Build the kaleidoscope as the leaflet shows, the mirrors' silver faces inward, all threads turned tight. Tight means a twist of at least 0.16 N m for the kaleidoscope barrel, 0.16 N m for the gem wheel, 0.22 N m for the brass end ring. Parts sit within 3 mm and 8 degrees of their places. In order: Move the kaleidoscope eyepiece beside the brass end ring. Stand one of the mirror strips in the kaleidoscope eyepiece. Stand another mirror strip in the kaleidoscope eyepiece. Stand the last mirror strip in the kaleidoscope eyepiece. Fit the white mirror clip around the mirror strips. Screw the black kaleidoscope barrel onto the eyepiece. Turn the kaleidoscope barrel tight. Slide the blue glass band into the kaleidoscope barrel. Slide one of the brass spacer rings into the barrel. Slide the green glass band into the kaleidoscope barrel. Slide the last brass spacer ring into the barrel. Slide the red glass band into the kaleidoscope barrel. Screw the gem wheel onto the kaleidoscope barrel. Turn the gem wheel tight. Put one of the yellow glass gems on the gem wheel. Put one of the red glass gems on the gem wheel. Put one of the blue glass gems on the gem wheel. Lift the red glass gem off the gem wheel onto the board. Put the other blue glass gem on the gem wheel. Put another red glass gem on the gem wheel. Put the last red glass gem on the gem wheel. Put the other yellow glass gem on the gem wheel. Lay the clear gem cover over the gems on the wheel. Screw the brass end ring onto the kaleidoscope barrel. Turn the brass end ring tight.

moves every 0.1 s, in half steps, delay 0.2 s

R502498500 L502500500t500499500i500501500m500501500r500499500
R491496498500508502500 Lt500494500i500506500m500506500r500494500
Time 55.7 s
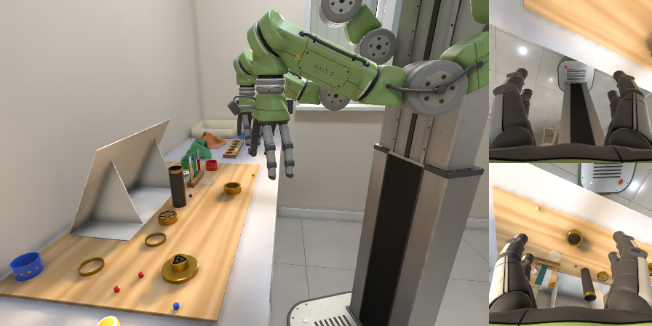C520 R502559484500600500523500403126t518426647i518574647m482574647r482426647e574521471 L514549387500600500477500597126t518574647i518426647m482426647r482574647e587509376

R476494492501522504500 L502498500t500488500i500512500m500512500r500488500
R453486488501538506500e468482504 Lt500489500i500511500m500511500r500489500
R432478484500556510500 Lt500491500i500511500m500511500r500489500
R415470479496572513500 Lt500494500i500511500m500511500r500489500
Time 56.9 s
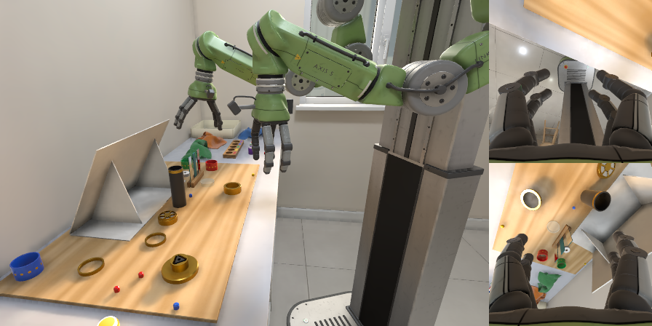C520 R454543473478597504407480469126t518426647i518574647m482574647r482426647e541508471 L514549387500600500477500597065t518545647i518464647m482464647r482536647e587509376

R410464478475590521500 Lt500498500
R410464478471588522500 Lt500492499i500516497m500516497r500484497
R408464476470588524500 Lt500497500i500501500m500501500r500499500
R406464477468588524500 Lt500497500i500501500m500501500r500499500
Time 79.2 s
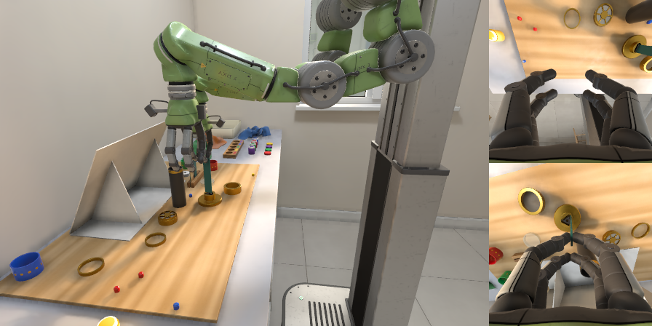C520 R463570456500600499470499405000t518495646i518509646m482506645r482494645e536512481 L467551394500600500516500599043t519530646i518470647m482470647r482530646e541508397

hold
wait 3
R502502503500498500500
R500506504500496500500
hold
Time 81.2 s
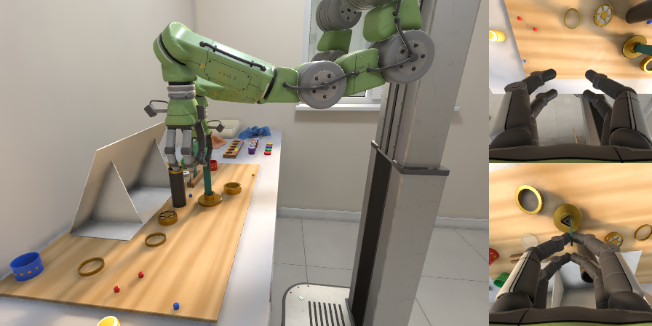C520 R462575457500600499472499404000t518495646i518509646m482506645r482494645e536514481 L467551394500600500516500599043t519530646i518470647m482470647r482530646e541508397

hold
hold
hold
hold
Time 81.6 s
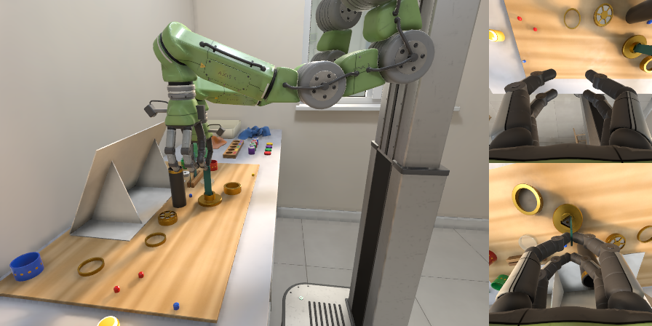C520 R462577457500600499472499404000t518495646i518509646m482506645r482494645e536514481 L467551394500600500516500599043t519530646i518470647m482470647r482530646e541508397

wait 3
Rt500505498i500492497m500494498r500506498
Rt500501500i500499500m500499500r500501500
Rt500499500i500501500m500501500r500499500
Rt500499500i500501500m500501500r500499500
Rt500498499i500502499m500502499r500498499
R503494501t500501499i500499499m500499499r500501499
R503482501t500495500i500504500m500504500r500496500
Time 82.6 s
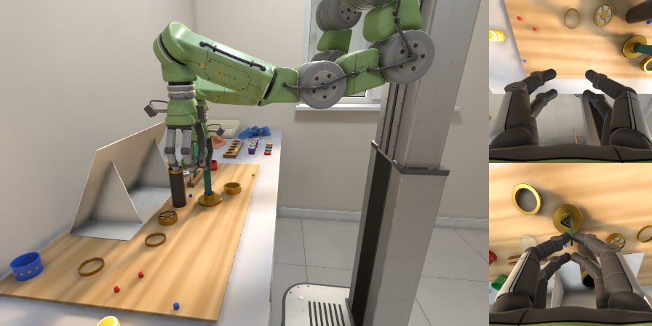C520 R462577457500600499472499404002t518493647i518511647m482508646r482492646e536514481 L467551394500600500516500599043t519530646i518470647m482470647r482530646e541508397

R502470503500502500500t500492500i500506500m500507501r500493501
R498466523500514500500t500492500m500507501r500493501
R493464545500530500500i500502500
R486452568499550498500e489482524
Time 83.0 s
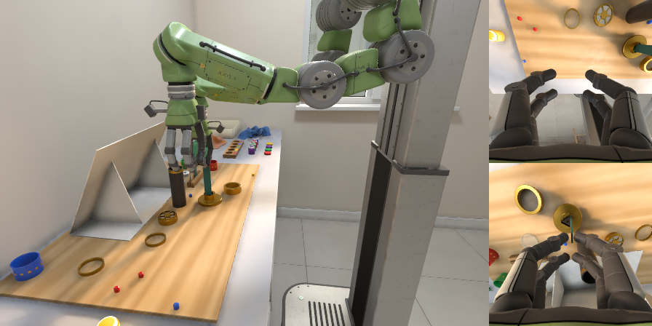C520 R462573457500600499470499405012t518487647i518515646m482512646r482488646e536512482 L467551394500600500516500599043t519530646i518470647m482470647r482530646e541508397

R482436584499568498500m500501500r500499500e483474529
R479422595502580499500
R478418601502588499500
R478418604502592499500
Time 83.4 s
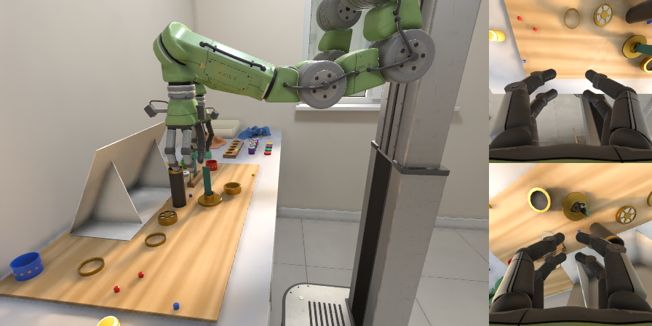C520 R458561473500600498433499425016t518484646i518516646m482515646r482485646e534506488 L467551394500600500516500599043t519530646i518470647m482470647r482530646e541508397

R478418601502590499500
R480430593502578499500
R483446579502564499500
R488468560502546499500
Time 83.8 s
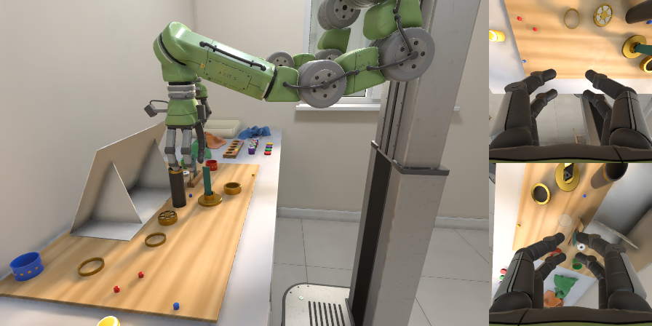C520 R453543495500600499401500483016t518484646i518516646m482515646r482485646e529494496 L467551394500600500516500599043t519530646i518470647m482470647r482530646e542508397

R494486539501528502500
R498496520501514502500
hold
hold
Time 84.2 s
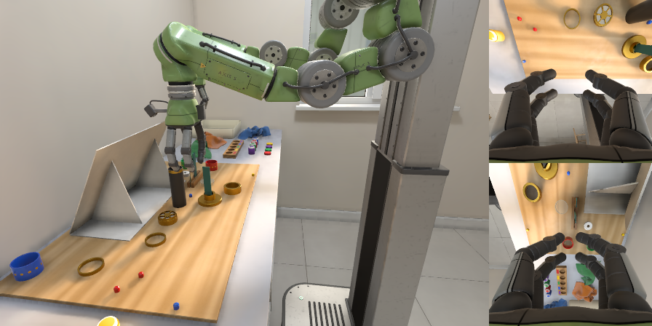C520 R451538507500600499401500513016t518484646i518516646m482515646r482485646e526489500 L467551395500600500516500599043t519530646i518470647m482470647r482530646e542508397

hold
hold
L503500501
R502506499e496512500 L503506501e498506501
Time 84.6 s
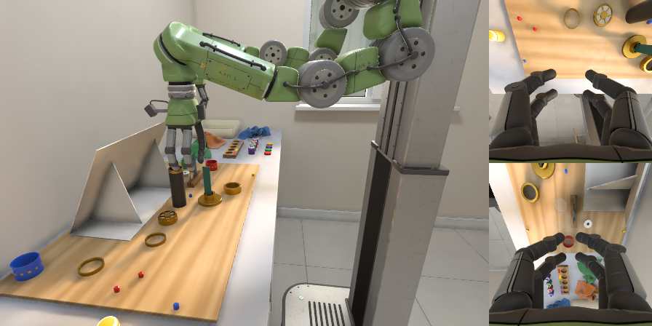C520 R451538507500600500401500514016t518484646i518516646m482515646r482485646e526489500 L467551394500600500516500599043t519530646i518470647m482470647r482530646e542508397

R503520501e496524500 L503520501e497518499
R503532501e497534499 L503534501e497532499
R503544501e497542499 L502544499e497542499
R502550499e497548499 L502550499e498548501
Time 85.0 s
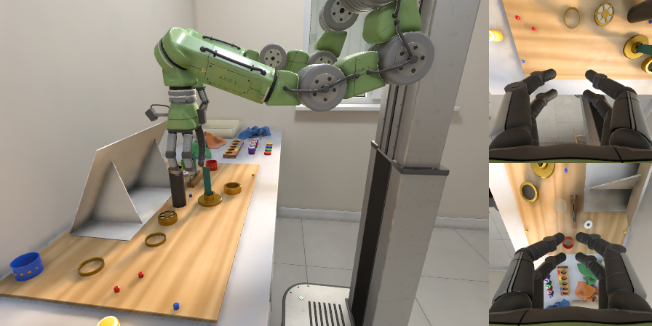C520 R451542507500600500401500514016t518484646i518516646m482515646r482485646e526494500 L467556395500600500516500599043t519530646i518470647m482470647r482530646e542512397

R502548499e497546499 L503548501e497548499
R503540501e497542499 L503540501e497544499
R504540500e497542499 L503540501e497542499
R504540500e497542499 L503540501e497540499
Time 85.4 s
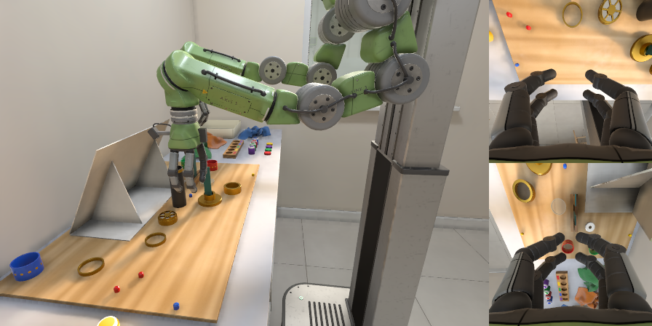C520 R450553507500600500401500514016t518484646i518516646m482515646r482485646e526504500 L467567394500600500516500599043t519530646i518470647m482470647r482530646e542522397

R503538501e496540500 L503538501e497540499
R503536501e496538500 L502536499e497540499
R502538499e496538500 L502538499e497540499
R502540499e497540499 L503538501e497540499
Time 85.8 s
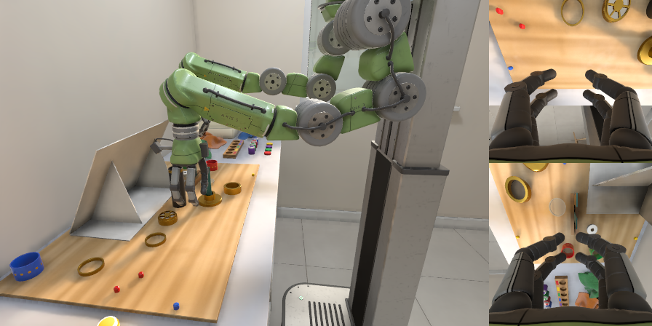C520 R451562507500600500401500514016t518484646i518516646m482515646r482485646e526513500 L467575394500600500516500599043t519530646i518470647m482470647r482530646e542531397

R503532501e496536500 L503532501e497536499
R503520501e496526500 L503520501e494528499
Re496512500 Le494514499
hold
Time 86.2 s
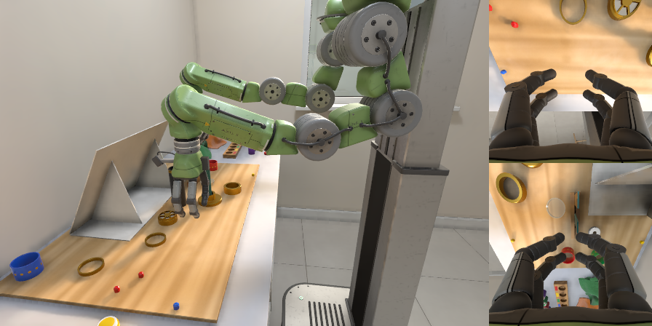C520 R450569507500600500401500514016t518484646i518516646m482515646r482485646e526521500 L467582394500600500516500599043t519530646i518470647m482470647r482530646e542539397

hold
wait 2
L500500500
hold
hold
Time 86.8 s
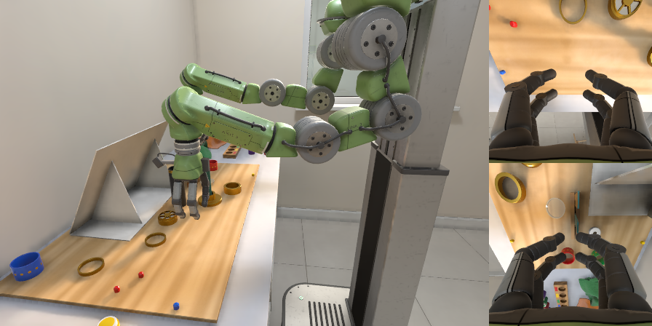C520 R451569507500600500401500514016t518484646i518516646m482515646r482485646e526521500 L467582394500600500516500599043t519530646i518470647m482470647r482530646e542539397

hold
hold
R494516501
R485532502
R485536502
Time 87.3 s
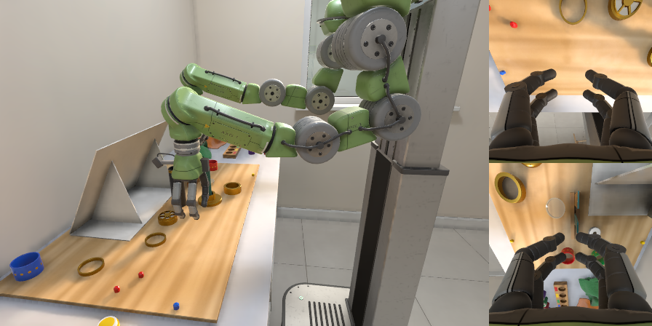C520 R450570507500600500401500514016t518484646i518516646m482515646r482485646e526522500 L467582394500600500516500599043t519530646i518470647m482470647r482530646e541539397

R489534502t500502500i500498500m500498500r500502500
R496530500t500505500i500496500m500496500r500504500
R502524499i500496500
R504514500t500505500i500496500m500496500r500504500
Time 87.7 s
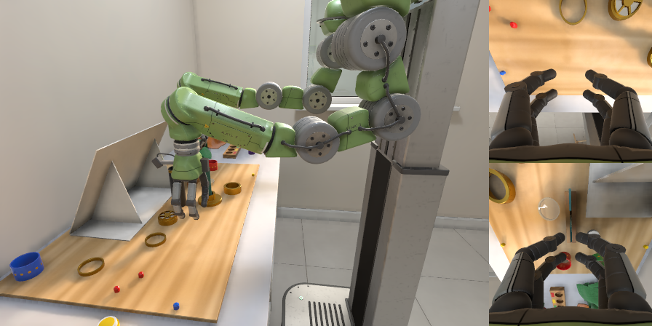C520 R447578507500600500401500514012t518486646i518515646m482514646r482486646e523525500 L467583395500600500516500599043t519530646i518470647m482470647r482530646e541539397

Rt500505500i500496500m500496500r500504500
Rt500505500i500496500m500496500r500504500
Rt500505500i500496500m500496500r500504500
Rt500500501i500500501m500496500r500504500
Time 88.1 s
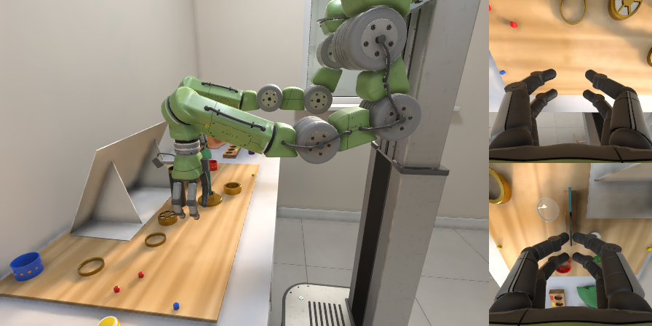C520 R447580507500600500401500514002t518493647i518510646m482509646r482491646e524526500 L467582394500600500516500599043t519530646i518470647m482470647r482530646e541539397

Rt500501499i500498499m500499500r500501500
Rt500505497i500492496m500495497r500505497
R502498499t500509496i500487494m500490495r500510495
R502490499t500511495i500485493m500487493r500513493
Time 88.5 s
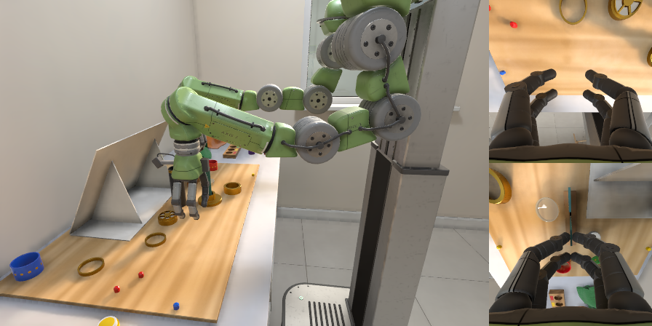C520 R447580507500600500401500514000t518494646i518509646m482507646r482493646e524526500 L467583394500600500516500599043t519530646i518470647m482470647r482530646e541539397

R503480501
R503476501
R503474501
R503474501
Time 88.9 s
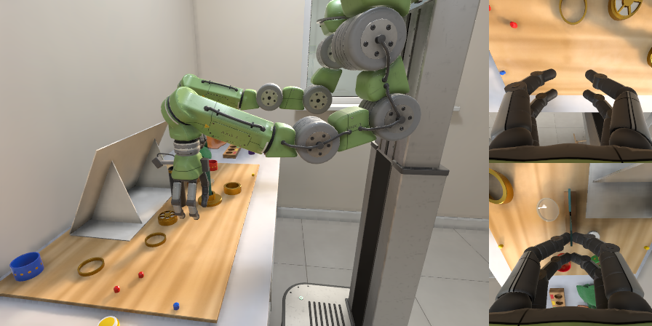C520 R447577507500600500401500514000t518495646i518509646m482506645r482494645e524524500 L467583394500600500516500599043t519530646i518470647m482470647r482530646e541539397

R503478501
R502486499
hold
hold
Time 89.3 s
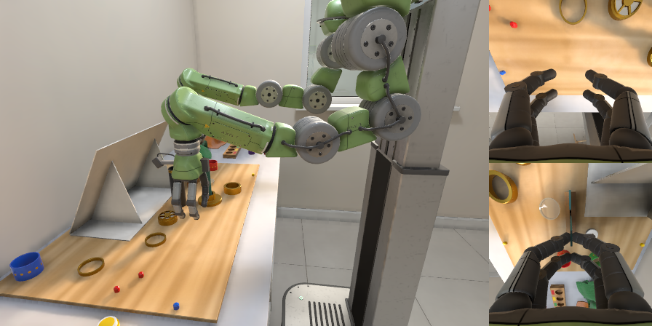C520 R447573507500600500401500514000t518495646i518509646m482506645r482494645e523522500 L467583394500600500516500599043t519530646i518470647m482470647r482530646e541539397

hold
hold
R511494491500498500500
R518488477500496500500
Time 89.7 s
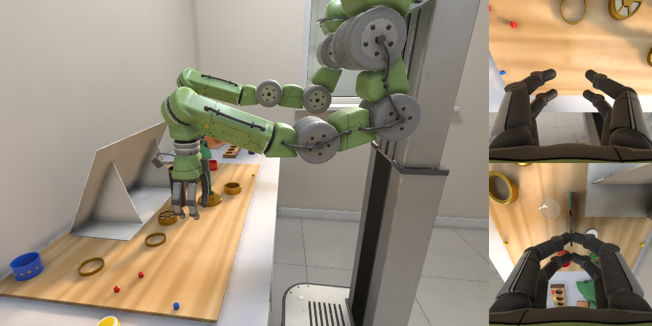C520 R447573507500600500401500514000t518495646i518509646m482506645r482494645e523522500 L467583394500600500516500599043t519530646i518470647m482470647r482530646e541539397

R535486454500490500500
R554488431500484500500
R568490413500476500500
R577488400500472500500e560516465
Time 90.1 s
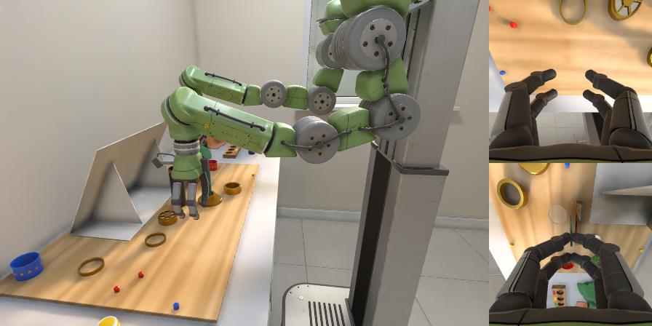C520 R454570498500600500400500507000t518495646i518509646m482506645r482494645e530523496 L467583395500600500516500599043t519530646i518470647m482470647r482530646e541539397

R578490395499472498500e556520465
R573492398499474498500e546518469
R559492413499478498500e535508473
R544494430499482498500e521498480
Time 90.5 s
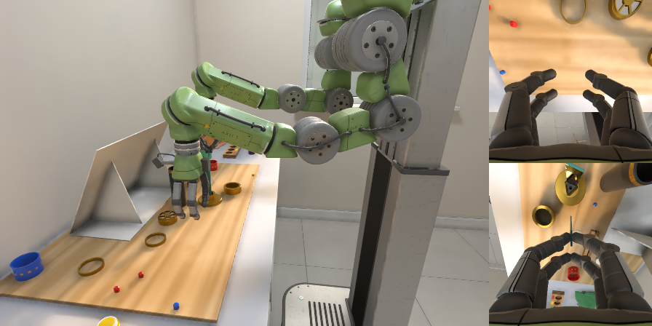C520 R470568475499600500401499486000t518495646i518509646m482506645r482494645e544527489 L467583394500600500516500599043t519530646i518470647m482470647r482530646e541540397

R516500450499488498500e499496484
R491508470499494498500e482502486 Le498498501
R478510483
R476510492
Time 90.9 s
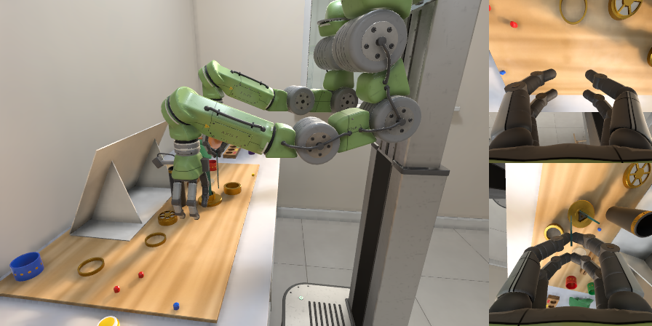C520 R474568464499600500403499477000t518495646i518509646m482506645r482494645e545527485 L467583394500600500516500599043t519530646i518470647m482470647r482530646e541539397

R485506498
hold
R503498501
hold
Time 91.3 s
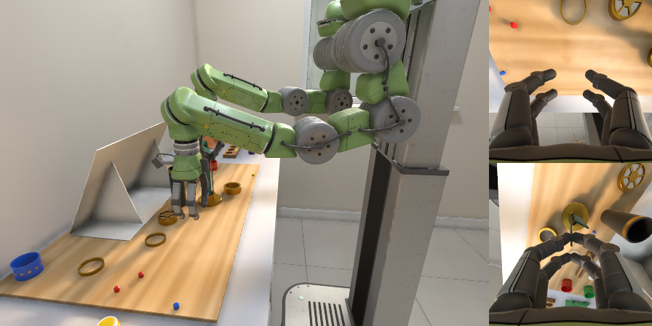C520 R470570463500600500403500477000t518495646i518509646m482506645r482494645e542527484 L467583394500600500516500599043t519530646i518470647m482470647r482530646e541539397

hold
hold
hold
hold
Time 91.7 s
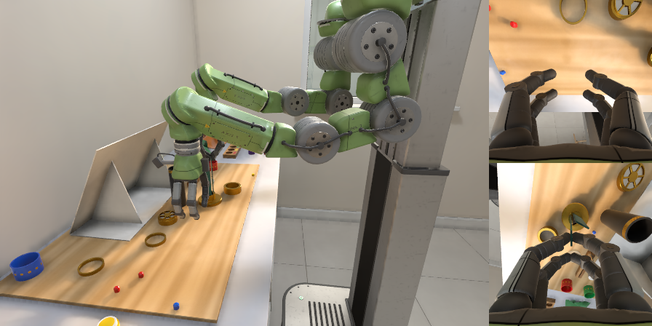C520 R470570463500600500403500477000t518495646i518509646m482506645r482494645e542528484 L467583394500600500516500599043t519530646i518470647m482470647r482530646e541539397

hold
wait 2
R499502498500498500500
R498506497
R499504498
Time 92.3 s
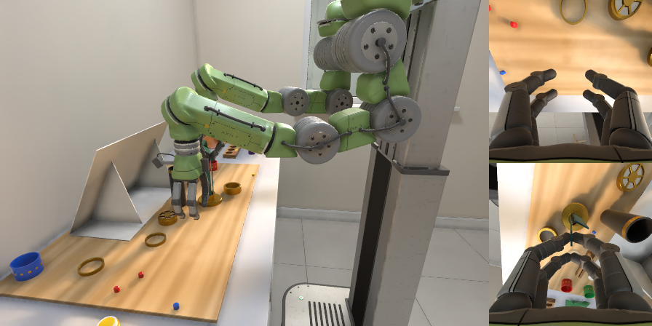C520 R469570462500600500403500476000t518495646i518509646m482506645r482494645e541528484 L467583394500600500516500599043t519530646i518470647m482470647r482530646e541539397

hold
hold
R503500501
R503502501
R503502501
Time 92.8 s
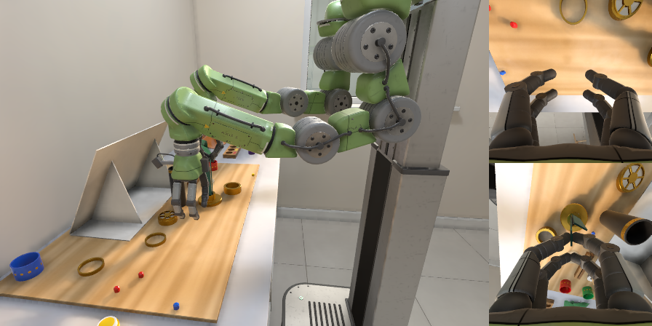C520 R469571462500600500403500476000t518495646i518509646m482506645r482494645e541528483 L467583394500600500516500599043t519530646i518470647m482470647r482530646e541539397

R501504502
R501504502
R503506501
R503510501
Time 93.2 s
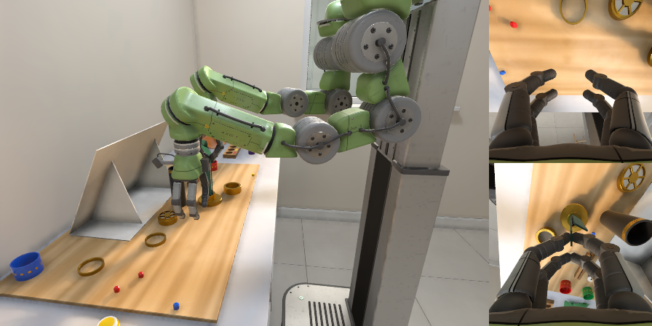C520 R469572462500600500403500476000t518495646i518509646m482506645r482494645e541529484 L467583394500600500516500599043t519530646i518470647m482470647r482530646e541539397

R503512501
R503510501
R503506501
hold
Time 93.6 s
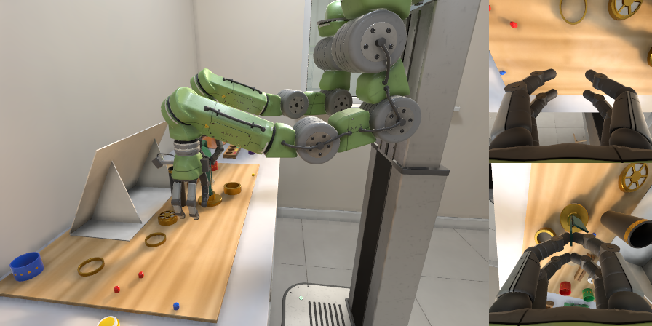C520 R469574462500600500403500476000t518495646i518509646m482506645r482494645e541530484 L467583394500600500516500599043t519530646i518470647m482470647r482530646e541539397

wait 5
Rt500505498i500492497m500494497r500506497
R501496502t500499500i500499500m500499500r500501500
Ri500501500m500501500r500499500
Rt500499500i500502500m500501500r500499500
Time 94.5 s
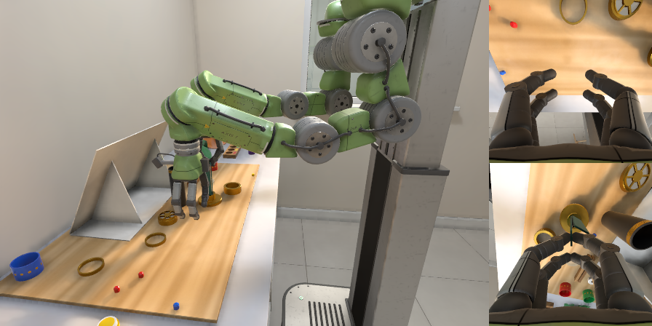C520 R469575462500600500403500476000t518494647i518509647m482506645r482494645e541530484 L467583394500600500516500599043t519530646i518470647m482470647r482530646e541539397

Rt500499500i500502500m500502500r500498500
R503496501t500501500i500499500m500499500r500501500
R503484501t500494500i500504500m500505500r500495500
R502472503t500492500i500505500m500507501r500493501
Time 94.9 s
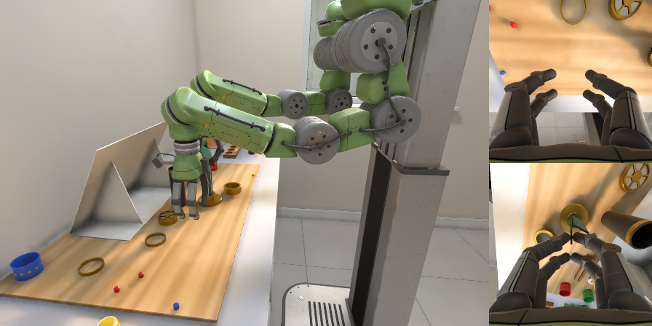C520 R469574462500600500403500476003t518493647i518511647m482508646r482492646e541530484 L467583394500600500516500599043t519530646i518470647m482470647r482530646e541539397

R493464519500504500500
R480466536500512500500m500504501r500496501
R464470563500522500500
R449474584500528500500t500499500m500502500r500498500
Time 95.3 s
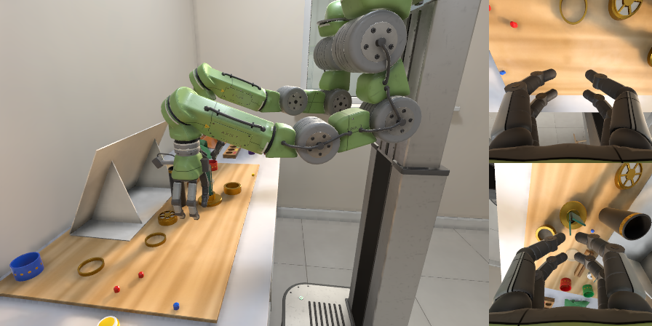C520 R467568466500600500402500480015t518485647i518516647m482514647r482486647e539525485 L467583394500600500516500599043t519530646i518470647m482470647r482530646e541539397

R440484596500534500500
R439494599500534500500
R450502583501528502500
R464510563501520502500
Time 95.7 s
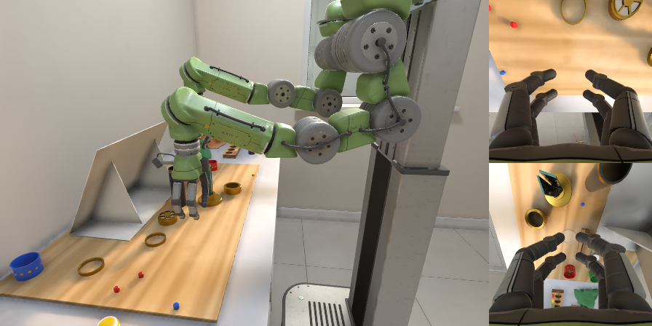C520 R454565486501600499400501504016t518484647i518516647m482516647r482484647e529520491 L467583394500600500516500599043t519530646i518470647m482470647r482530646e541539397

R482518535503512501500 L504498500
R494520513
R501514502
hold
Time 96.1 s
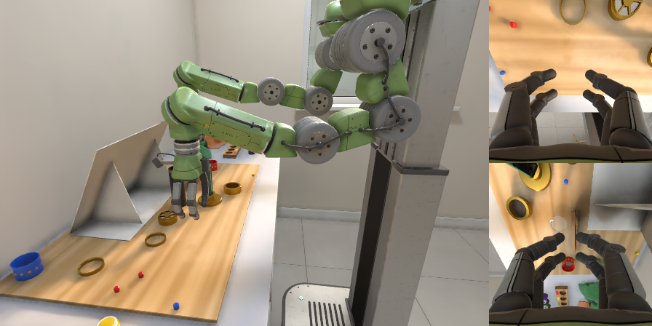C520 R449568495501600500401501514016t518484647i518516647m482516647r482484647e524520495 L467583395500600500516500599043t519530646i518470647m482470647r482530646e542539397

Re500514500
hold
hold
hold
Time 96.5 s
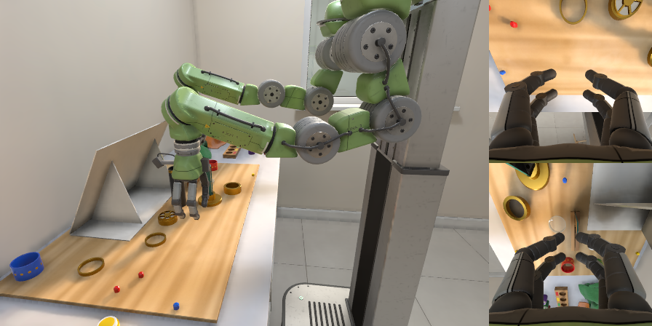C520 R449569494500600501401500514016t518484647i518516647m482516647r482484647e524522495 L467583394500600500516500599043t519530646i518470647m482470647r482530646e542539397

hold
R494516501498500501500
R485532502
R485538502
R489534502t500503500i500497500m500497500r500503500
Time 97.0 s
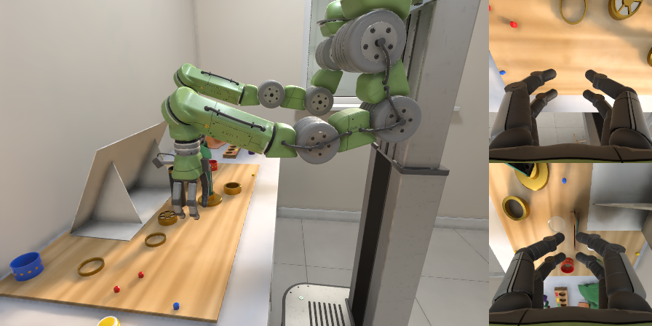C520 R448571495500600500401500514016t518484647i518516647m482516647r482484647e523523495 L467582394500600500516500599043t519530646i518470647m482470647r482530646e542539397

R497530502t500505500i500495500m500495500r500505500
R501524502t500505500i500495500m500495500r500505500
Rt500505500i500495500m500495500r500505500
R504502500t500505500i500495500m500495500r500505500
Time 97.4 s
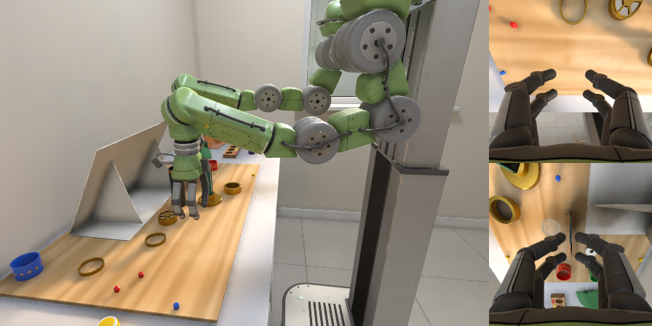C520 R445579495500600500401500514009t518488647i518513647m482513647r482487647e522526495 L467583394500600500516500599043t519530646i518470647m482470647r482530646e542539397

Rt500505500i500495500m500495500r500505500
Rt500505500i500494500m500495500r500505500
Rt500503498i500495497m500496498r500504498
Rt500506496i500489494m500492495r500508495
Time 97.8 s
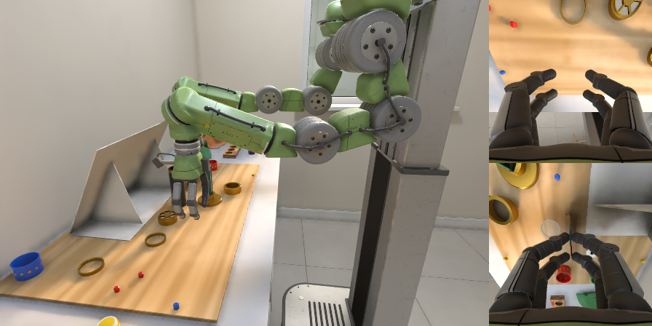C520 R445580495500600500401500514000t518493647i518509647m482508647r482492647e522527495 L467583394500600500516500599043t519530646i518470647m482470647r482530646e542539397

Rt500510494i500484491m500487492r500513492
Ri500485493
R503490501m500488494r500512494
R503480501e496498500 Le497498499
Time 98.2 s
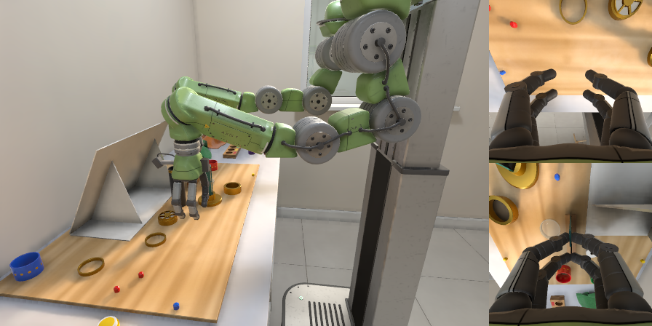C520 R445580495500600500401500514000t518493646i518507646m482506645r482494645e522527495 L467583394500600500516500599043t519530646i518470647m482470647r482530646e542539397

R500474500
R503474501
R503474501
R503480501
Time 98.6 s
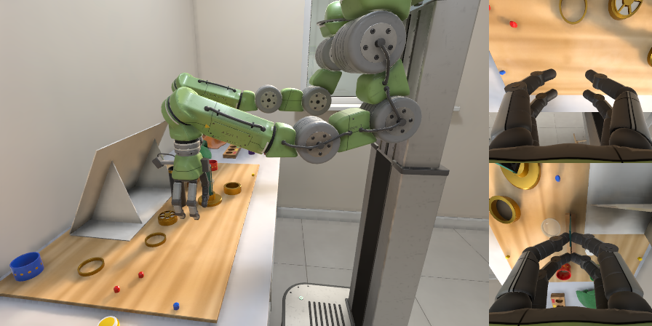C520 R445575495500600500401500514000t518493646i518507646m482506645r482494645e522525495 L467583394500600500516500599043t519530646i518470647m482470647r482530646e542539397

R500486500
hold
hold
hold
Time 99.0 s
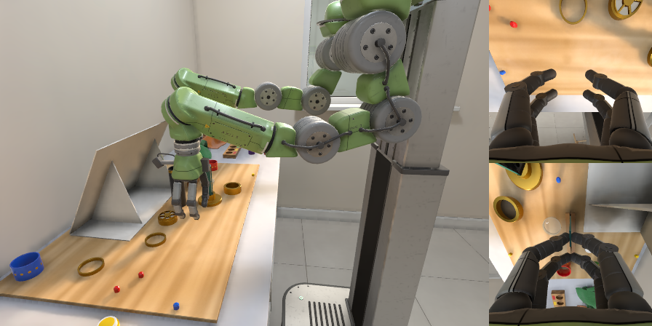C520 R445573495500600500401500514000t518493646i518507646m482506645r482494645e521524495 L467583394500600500516500599043t519530646i518470647m482470647r482530646e542539397

hold
R511490491500508500500
R518480477500520500500
R527470452501538502500
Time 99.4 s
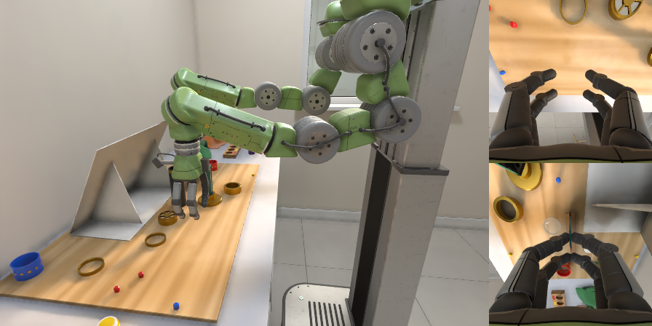C520 R446572494500600500401500516000t518493646i518507646m482506645r482494645e522523495 L467583394500600500516500599043t519530646i518470647m482470647r482530646e542539397

R540466432501554502500
R559476413500566500500
R572490403500568500500e554492466
R571506413500552500500
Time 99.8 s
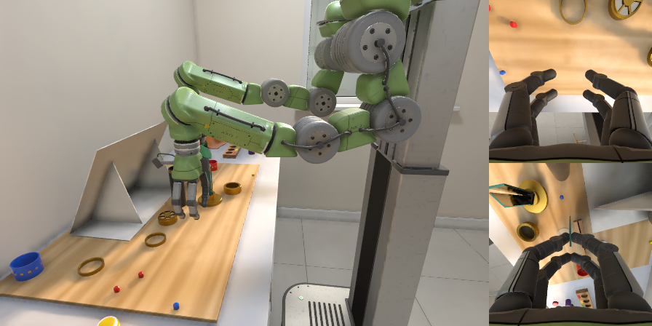C520 R454566480499600501414499552000t518493646i518507646m482506645r482494645e530519489 L467583394500600500516500599043t519530646i518470647m482470647r482530646e542539397

R563518430497530499500
R546520452497514499500
R528514473499504498500
R514508489
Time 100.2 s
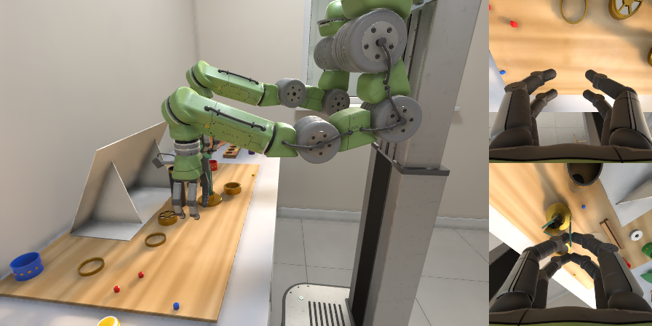C520 R467569464498600501431498572000t518493646i518507646m482506645r482494645e541521484 L467583394500600500516500599043t519530646i518470647m482470647r482530646e541539397

Re496534498
hold
R503498501
hold
